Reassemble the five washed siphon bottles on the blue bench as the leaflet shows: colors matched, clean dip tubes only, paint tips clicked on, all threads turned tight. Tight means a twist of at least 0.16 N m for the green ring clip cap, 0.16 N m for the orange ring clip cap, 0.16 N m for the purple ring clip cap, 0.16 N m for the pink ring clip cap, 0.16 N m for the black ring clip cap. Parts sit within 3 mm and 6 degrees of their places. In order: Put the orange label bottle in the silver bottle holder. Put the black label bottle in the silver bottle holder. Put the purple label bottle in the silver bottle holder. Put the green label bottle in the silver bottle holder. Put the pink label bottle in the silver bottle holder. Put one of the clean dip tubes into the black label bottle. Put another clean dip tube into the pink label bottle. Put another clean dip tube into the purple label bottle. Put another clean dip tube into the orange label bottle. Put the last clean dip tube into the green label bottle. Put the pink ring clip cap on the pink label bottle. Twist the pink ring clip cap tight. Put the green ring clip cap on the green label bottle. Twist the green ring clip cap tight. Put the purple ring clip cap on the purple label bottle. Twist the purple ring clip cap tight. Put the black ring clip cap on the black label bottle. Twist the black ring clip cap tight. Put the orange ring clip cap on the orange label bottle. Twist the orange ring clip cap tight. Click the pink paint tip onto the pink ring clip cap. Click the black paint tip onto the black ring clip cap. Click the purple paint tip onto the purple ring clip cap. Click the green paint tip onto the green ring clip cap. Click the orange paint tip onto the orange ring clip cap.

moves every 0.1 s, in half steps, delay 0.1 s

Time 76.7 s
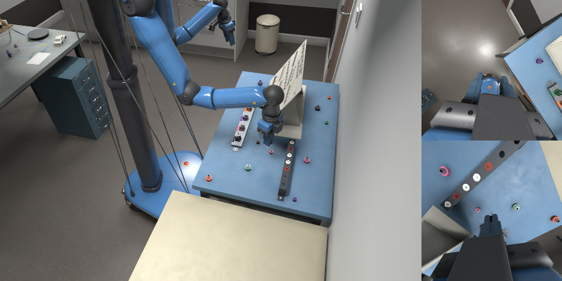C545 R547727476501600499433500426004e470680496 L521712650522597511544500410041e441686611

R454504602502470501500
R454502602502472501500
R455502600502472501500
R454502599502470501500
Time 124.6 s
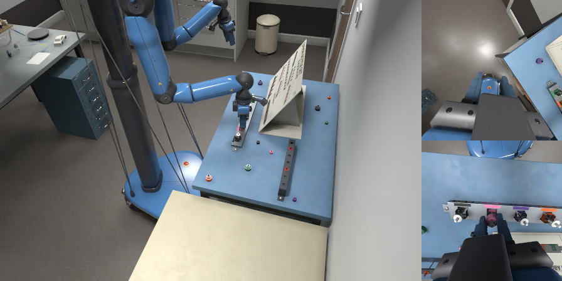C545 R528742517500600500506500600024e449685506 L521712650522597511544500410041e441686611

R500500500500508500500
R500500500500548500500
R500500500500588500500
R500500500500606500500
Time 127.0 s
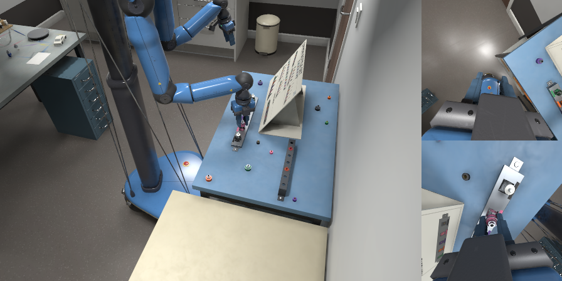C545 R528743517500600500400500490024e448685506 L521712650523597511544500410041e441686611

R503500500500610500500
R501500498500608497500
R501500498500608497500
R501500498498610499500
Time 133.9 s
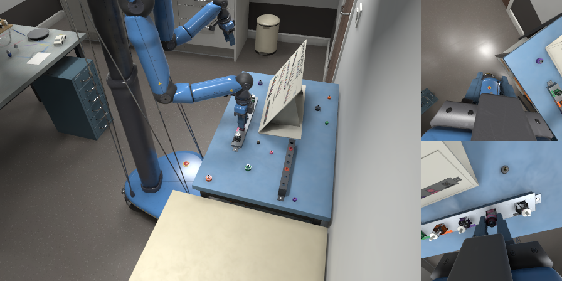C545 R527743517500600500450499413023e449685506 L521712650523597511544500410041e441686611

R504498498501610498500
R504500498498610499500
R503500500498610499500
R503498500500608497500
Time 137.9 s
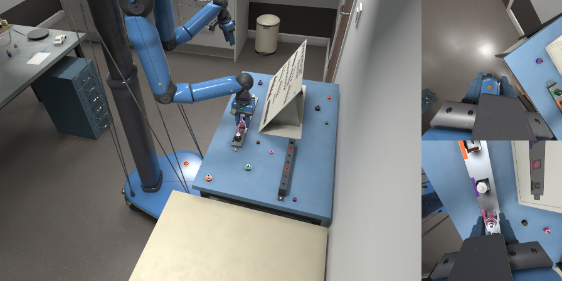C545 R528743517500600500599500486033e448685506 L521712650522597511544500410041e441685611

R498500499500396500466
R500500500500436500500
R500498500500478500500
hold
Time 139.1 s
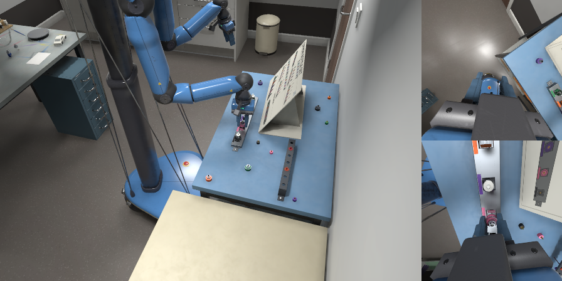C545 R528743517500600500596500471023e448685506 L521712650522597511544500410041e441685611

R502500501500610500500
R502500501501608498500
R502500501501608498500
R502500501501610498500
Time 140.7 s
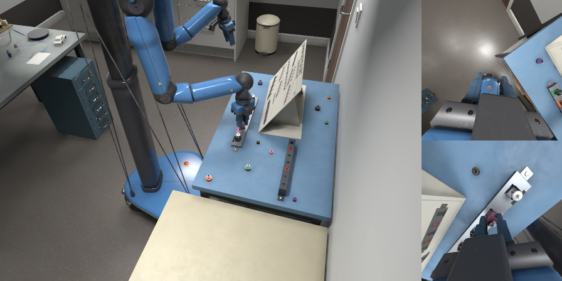C545 R527743517500600499411499454023e449685506 L521712650523597511544500410041e441685611

R503500500501582498500
R499500502500478500500
hold
hold
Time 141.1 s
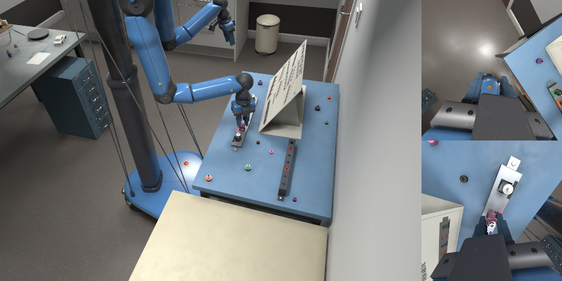C545 R528743517500600500405500468024e449685506 L521712650522597511544500410041e441686611

R500500500
hold
R500500500500508500500
R500500500500540500500
R500500500500568500500
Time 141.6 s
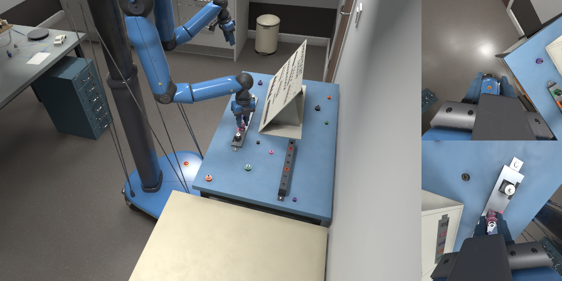C545 R528743517500600499403499474024e449685506 L521712650522597511544500410041e441686611

R500500500500578500500
R500500500500572500500
R500500500500542500500
hold
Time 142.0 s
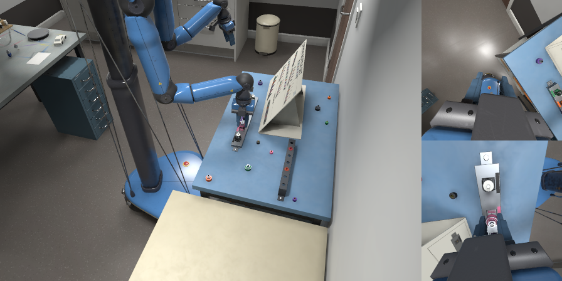C545 R528743517499600500404499526024e449685506 L521712650522597511544500410041e441685611

hold
R500500500500502500510
R500500500500502500509
hold
hold
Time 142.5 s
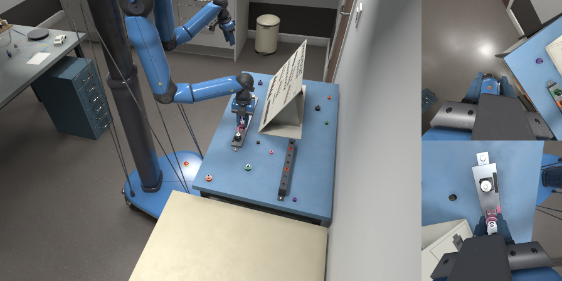C545 R528743517499600500404499527032e449685506 L521712650522597511544500410041e441685611

hold
hold
R500478500498500499519
R500458497
R499458486500492500500
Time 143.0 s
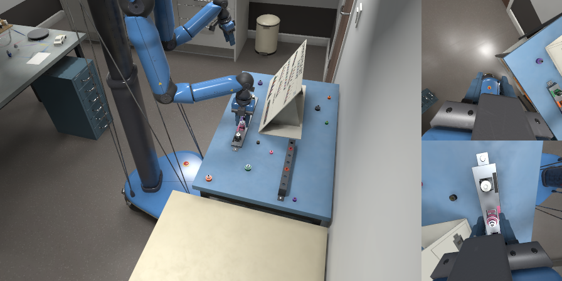C545 R528742517500600499404500528033e449685506 L521712650522597511544500410041e441686611

R501468470500480500500
R501486444500464500500
R503502420500448500500
R503510410500440500500
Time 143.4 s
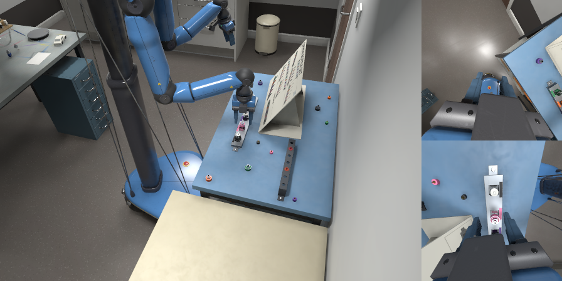C545 R528735508500600499400500507052e448685505 L521712650522597511544500410041e441686611

R504512406500438500500
R503514404500438500500
R503514404500438500500
R503514404497438500500
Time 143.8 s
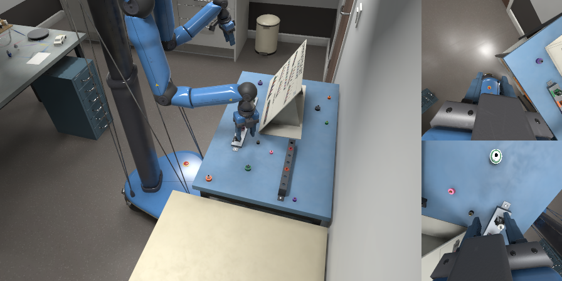C545 R529737489500600500406500466052e450685503 L521712650523597511544500410041e441685611

R504514406497438500500
R505516414500444500500
R504516426500452500500
R502518447497464500500
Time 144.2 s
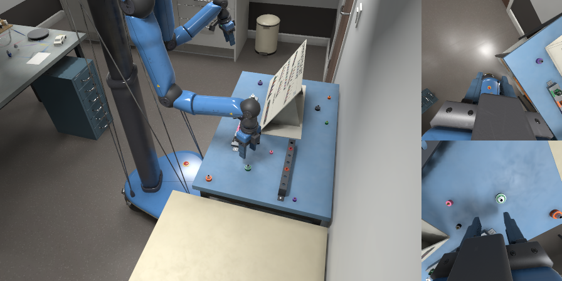C545 R530741467500600501434501425052e457684497 L521712650523597511544500410041e441685611

R501518467497478500500
R500510484498490499500
hold
hold
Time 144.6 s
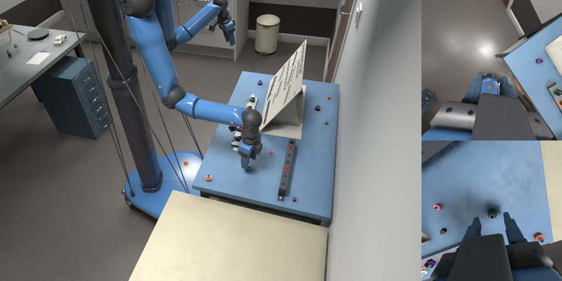C545 R530744461500600500446500416052e458683496 L521712650522597511544500410041e441685611

hold
hold
R500518500
R498536499
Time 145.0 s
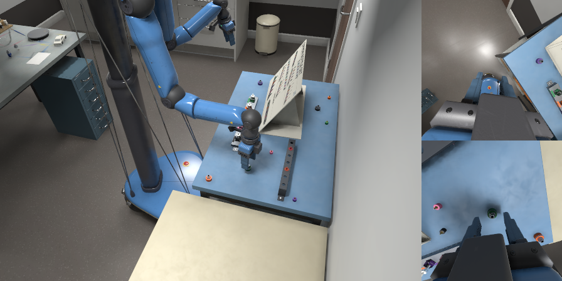C545 R530745461501600500446500416052e458683496 L521712650522597511544500410041e441685611

R498538499
R500530500500500500500
R500516500
hold
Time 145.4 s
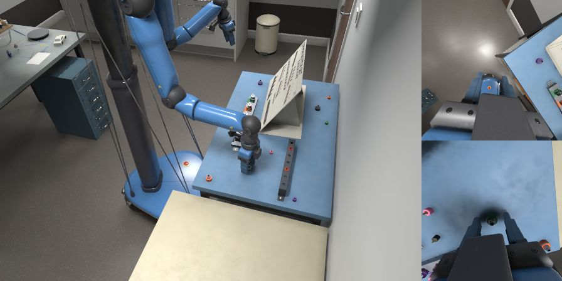C545 R530752461500600500446500416052e458683495 L521712650522597511544500410041e441685611

hold
R500500500500500500460
R500500500500500500460
R500500500500500500460
hold
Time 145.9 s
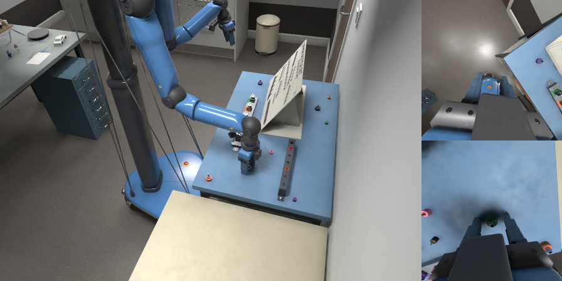C545 R530753461500600500446500416045e458683495 L521712650522597511544500410041e441685611

R500498500500500500462
R500498500
hold
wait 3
R499478502
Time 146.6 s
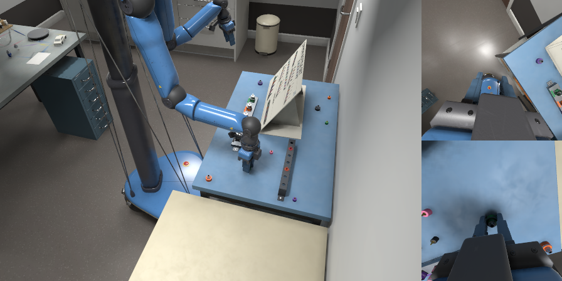C545 R530753461500600500446500416024e458683495 L521712650522597511544500410041e441685611

R499454507500496500500
R503438528500480500500
R507436549500466500500
R510456570502452501500
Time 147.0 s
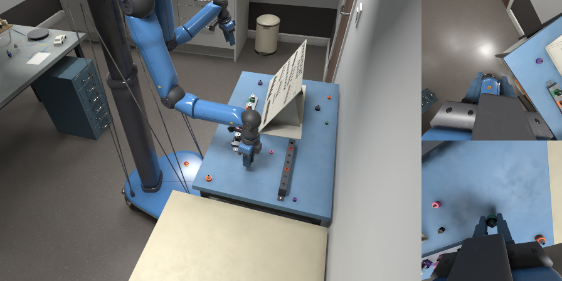C545 R530744463500600500452500413024e457684497 L521712650522597511544500410041e441685611

R512480584502440501500
R512492590500438500500
R512496590500438500500
R512496590502436501500
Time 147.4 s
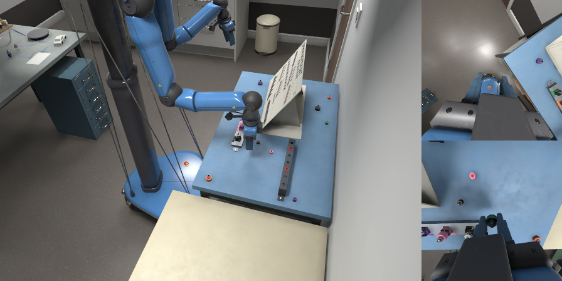C545 R533737483500600499497499400024e454684502 L521712650522597511544500410041e441686611

R512496590502436501500
R514496591500438500500
R514496591501438498500
R512496590503438500500
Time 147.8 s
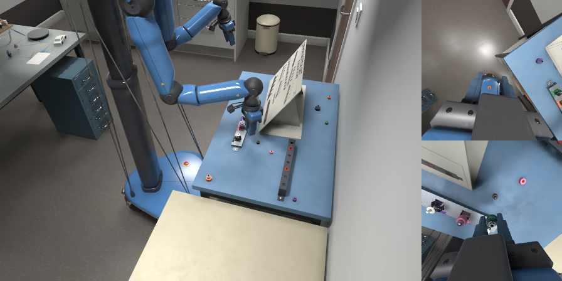C545 R535737501500600499539499408024e455684504 L521712650522597511544500410041e441685611

R512496590502438501500
R512496590502436501500
R512496590502436501500
R512494590501438498500
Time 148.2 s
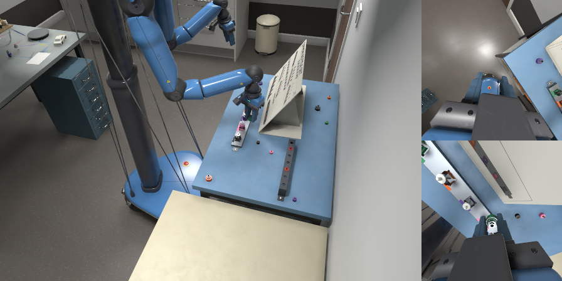C545 R538736524499600499582500443024e461683509 L521712650522597511544500410041e441685611

R512494590501438498500
R512496590502438501500
R514496588502438501500
R514494588501438498500
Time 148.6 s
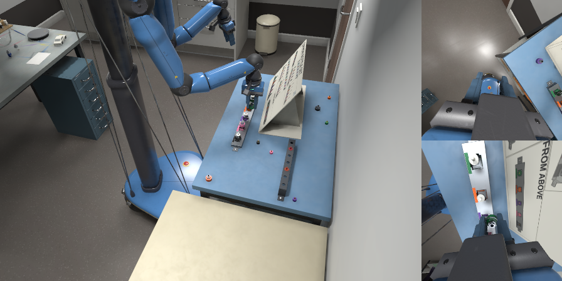C545 R541735544499600499599501487024e467680516 L521712650522597511544500410041e441685611

R514496588501438498500
R511498581500444500500
R507500570502452501500
R505506551503464500500
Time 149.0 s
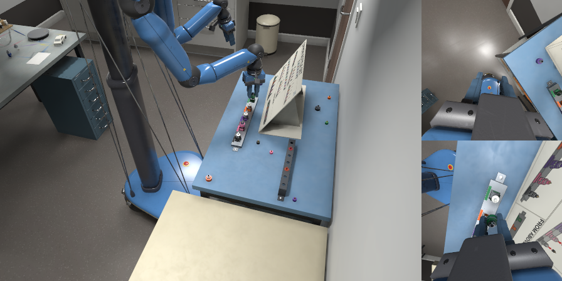C545 R543735562500600499595501532024e474676525 L521712650522597511544500410041e441685611

R505512532501478498500
R501508514500490500500
hold
hold
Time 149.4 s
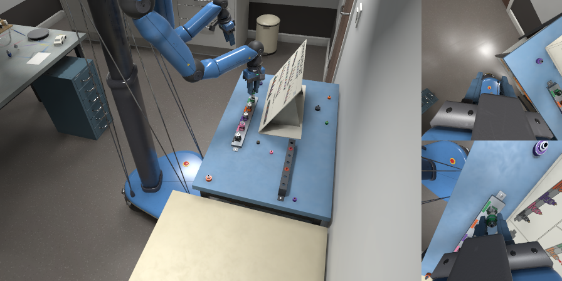C545 R544736569500600500589500546024e476675527 L521712650522597511544500410041e441685611

hold
hold
R503510500
R503520500
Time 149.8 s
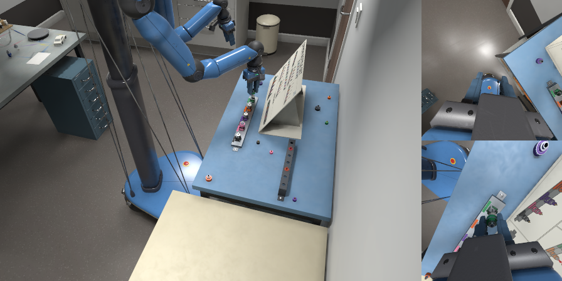C545 R544737568500600500589500546024e476675527 L521712650522597511544500410041e441685611

R503524500
R501522498
R500512500
hold
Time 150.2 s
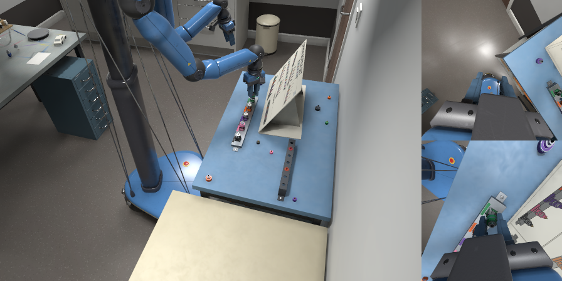C545 R544741568500600500589500546024e477674527 L521712650523597511544500410041e441685611

hold
hold
R500506500500544500500
R500506500500588500500
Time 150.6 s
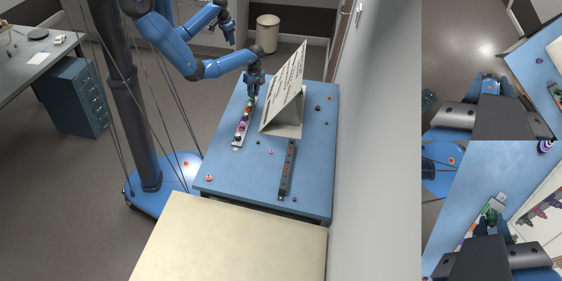C545 R544741568500600500591500542024e477674527 L521712650523597511544500410041e441685611

R498506499500604500500
R498504499500598500500
R502500501500560500500
R502500501500520500500
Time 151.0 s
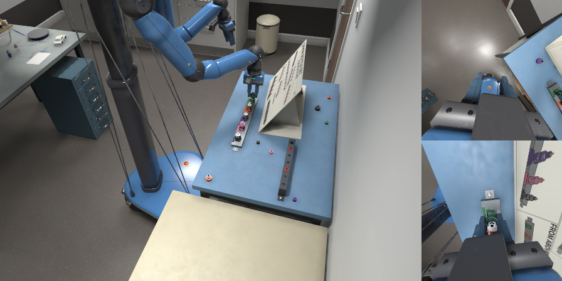C545 R544742568499600500595501469024e477674527 L521712650522597511544500410041e441686611

hold
R502500501501500498500
R502500501501508498500
R502500501501544498500
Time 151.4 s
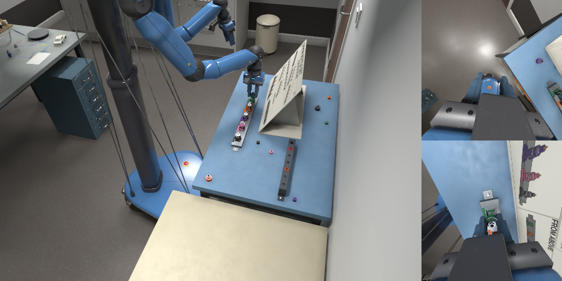C545 R544742568500600500594500467024e477674527 L521712650523597511544500410041e441686611

R502500501500584500500
R500500500500602500500
R500500500500604500500
R502500501501606498500
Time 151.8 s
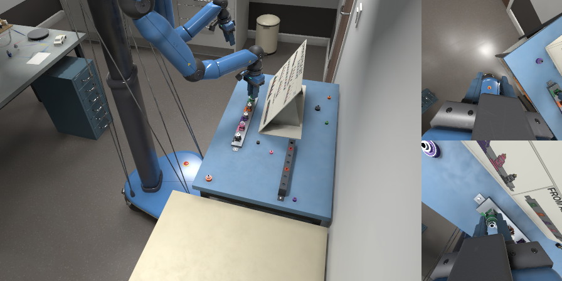C545 R544742568500600500549500413024e477675527 L521712650522597511544500410041e441686611

R502500501500606500500
R502500501500604500500
R500500500500604500500
R500500500501606498500
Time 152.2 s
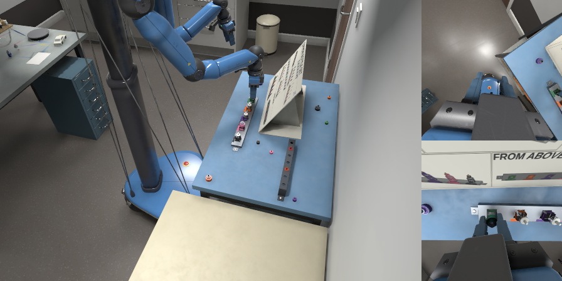C545 R544742568499600500470500404024e477674527 L521712650522597511544500410041e441686611

R502500501501606498500
R502500501500606500500
R502500501500606500500
R502500501501604498500
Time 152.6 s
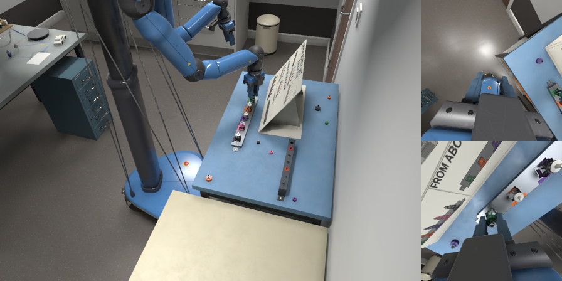C545 R544742568499600500415499447024e477674527 L521712650523597511544500410041e441685611

R502500501501604498500
R502500501500606500500
R502500501498606499500
R502500501500606497500
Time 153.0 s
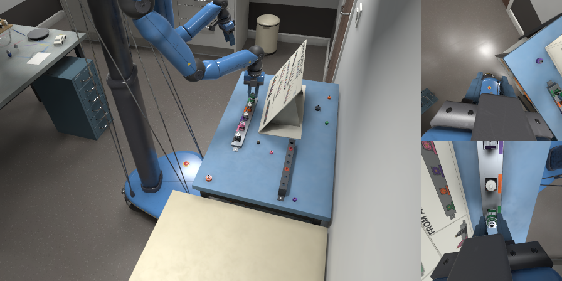C545 R544742568499600500403499525024e477674527 L521712650523597511544500410041e441685611

R502500501501598498500
R502500501501560498500
hold
hold
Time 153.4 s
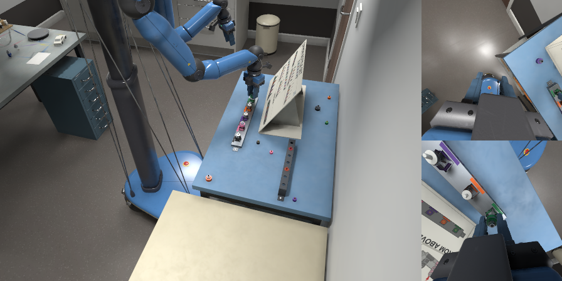C545 R544742568500600500432500573024e477675527 L521712650522597511544500410041e441685611

R502500501500500500500
hold
hold
R500500500501500498510
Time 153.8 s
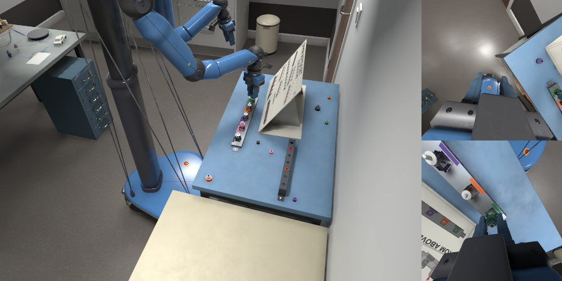C545 R544742568499600500432500573024e477674527 L521712650523597511544500410041e441685611

R500500500501500498509
hold
hold
R500500500500492500500
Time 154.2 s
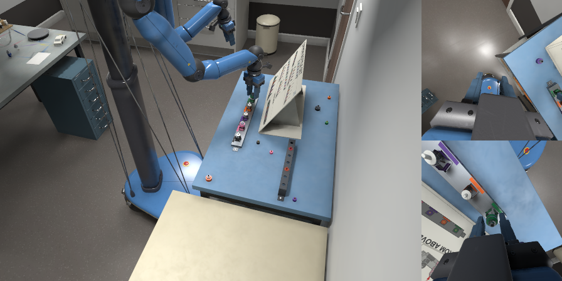C545 R544742568500600500432500573034e476675527 L521712650522597511544500410041e441686611

R500500500500454500500
R500500500500412500500
R500500500500394500500
R500500500500390500500
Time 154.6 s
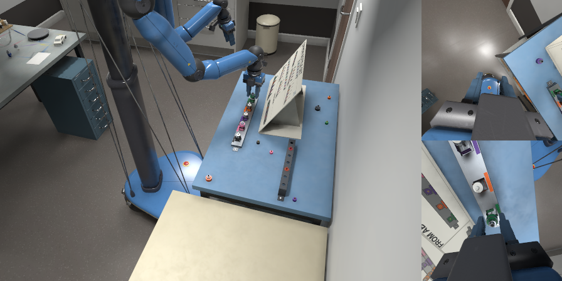C545 R544742568500600500403500526033e476675527 L521712650522597511544500410041e441685611

R500500500500390500500
R500498500500392500500
R500498500500392500500
R498500499500392500500
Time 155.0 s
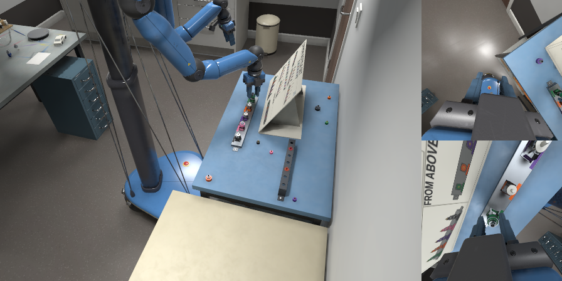C545 R545742569500600500416500446033e477674527 L521712650522597511544500410041e441685611

R498500499500390500500
R500500500500390500500
R500500500500392500500
R500500500500392500500
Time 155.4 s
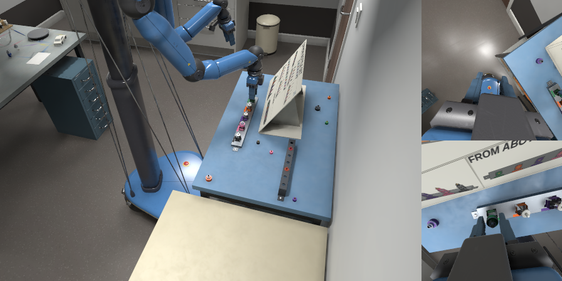C545 R544742568500600500474500403033e476675527 L521712650522597511544500410041e441685611

R500500500500390500500
R500498500500390500500
R500498500500392500500
R500500500500392500500
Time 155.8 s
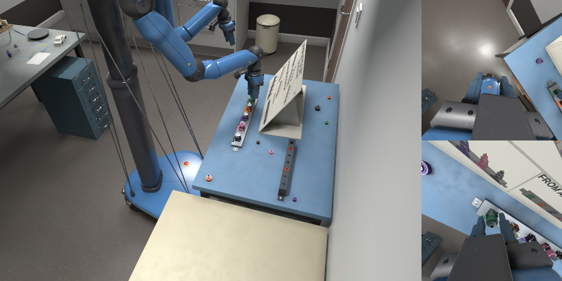C545 R544742568500600500555500416033e476675527 L521712650522597511544500410041e441685611

R500500500500390500500
R500500500500390500500
R498500499500392500500
R498498499500392500500
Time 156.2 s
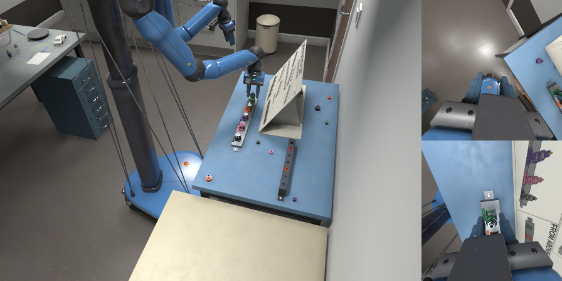C545 R545742568500600500599500485033e477674527 L521712650522597511544500410041e441685611

R500498500500390500500
R500500500500390500500
R500500500500392500500
R500500500501392498500
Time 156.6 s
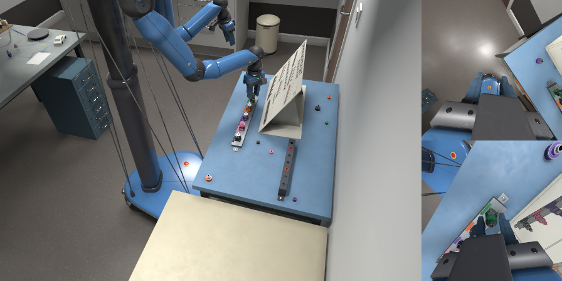C545 R544742568499600500577500564033e477674527 L521712650522597511544500410041e441685611

R500500500501390498500
R498500499500390500500
R500498500500392500500
R500498500500398500467
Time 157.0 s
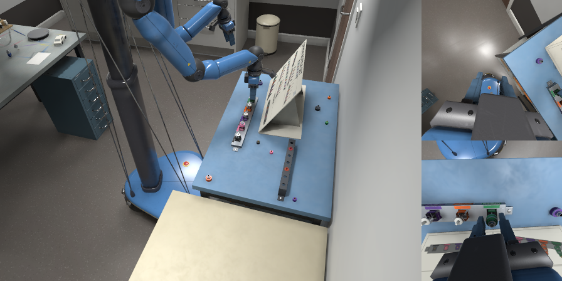C545 R544742568500600500504500600033e476675527 L521712650522597511544500410041e441685611

R500500500500436500500
hold
hold
hold
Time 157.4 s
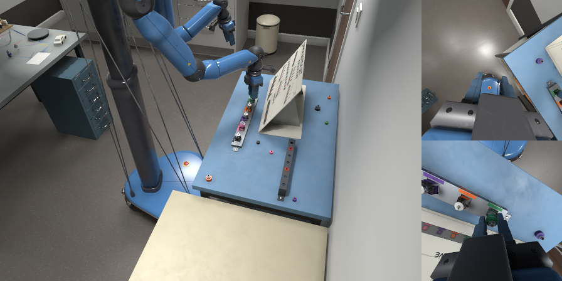C545 R544742568500600500466500594024e477674527 L521712650522597511544500410041e441685611

hold
R500498500500508500500
R500500500500546500500
R500500500500588500500
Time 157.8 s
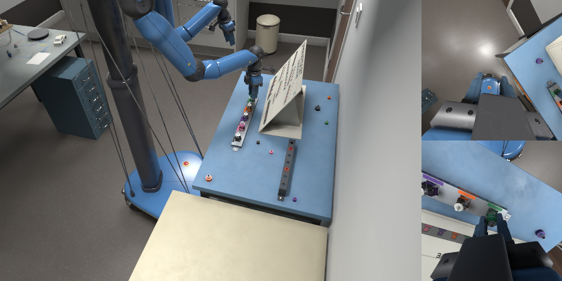C545 R544742568500600500474500596024e477674527 L521712650522597511544500410041e441686611

R500500500500606500500
R500500500500608500500
R499500502500608500500
R499500502500610500500
